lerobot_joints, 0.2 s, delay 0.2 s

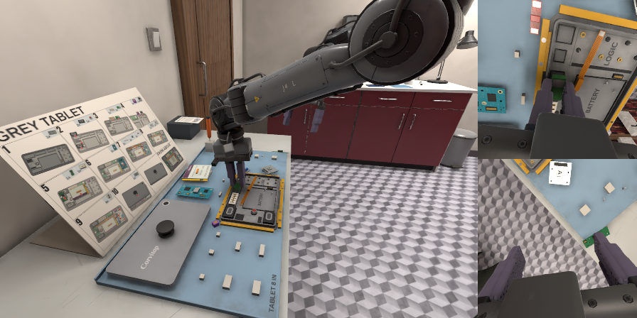R joints -58 -6 12 123 -35 -52 -30, 110 -213 144, 18 21 -96, 76 -65 0, 94. L joints 3 -5 -41 65 -4 -78 -53, 302 -19 42, -12 5 -99, -98 13 12, 16. Torso joints 727. Base. Camera 254 511 395, 7 -88 -47, -100 -8 -1
{"right_j1.pos": -57.6, "right_j2.pos": -5.6, "right_j3.pos": 11.9, "right_j4.pos": 122.8, "right_j5.pos": -34.7, "right_j6.pos": -51.7, "right_j7.pos": -30.4, "right_grip.pos": 100, "left_j1.pos": 3.5, "left_j2.pos": -5.1, "left_j3.pos": -41.0, "left_j4.pos": 65.1, "left_j5.pos": -3.7, "left_j6.pos": -78.0, "left_j7.pos": -52.8, "left_grip.pos": 17, "t1.pos": 726.9, "forward.pos": 0.0, "left.pos": 0.0, "turn_left.pos": 0.0}

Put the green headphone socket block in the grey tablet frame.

{"right_j1.pos": -57.6, "right_j2.pos": -5.6, "right_j3.pos": 11.9, "right_j4.pos": 122.8, "right_j5.pos": -34.7, "right_j6.pos": -51.7, "right_j7.pos": -30.4, "right_grip.pos": 100, "left_j1.pos": 4.0, "left_j2.pos": -5.4, "left_j3.pos": -41.0, "left_j4.pos": 63.0, "left_j5.pos": -3.7, "left_j6.pos": -76.4, "left_j7.pos": -52.7, "left_grip.pos": 13, "t1.pos": 726.9, "forward.pos": 0.1, "left.pos": 0.0, "turn_left.pos": 0.0}
